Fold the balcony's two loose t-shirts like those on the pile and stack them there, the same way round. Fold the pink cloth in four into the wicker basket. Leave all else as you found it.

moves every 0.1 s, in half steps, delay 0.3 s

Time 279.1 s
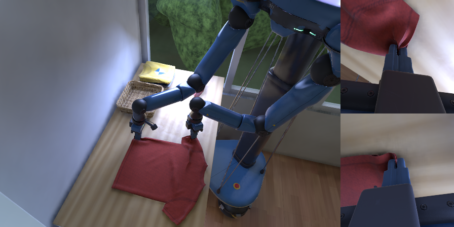C548 R462756432489599494526509596002e538694475 L537751432502600493469507595003e612705415

R497482486505498503500 L491464464505516503500
R497484486505500503500 L490466463504520505500
R497486486506502506500 L489468460506524506500
R496486483506500506500 L488470458507526507500
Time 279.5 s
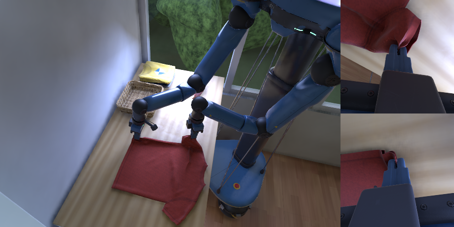C548 R461752429486599497525507597002e538693473 L536743426498600497479503598003e613705413

R494486482507500504500 L489472456507526507500
R494488482507500504500 L488480455506526506500
R496494483507500504500 L487488452505526508500
R497498482507500504500 L487494452506524509500
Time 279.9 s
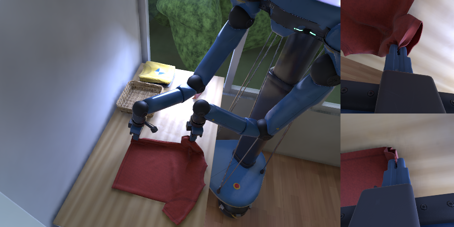C548 R460749426483598501525503597002e537691470 L533736417493600503497497600003e612705410

R495498481507502504500 L487498452506524509500
R495498481506502506500 L488502450505524510500
R495498481506500506500 L486504449504524509500
R496502483507500504500 L488506450504522509500
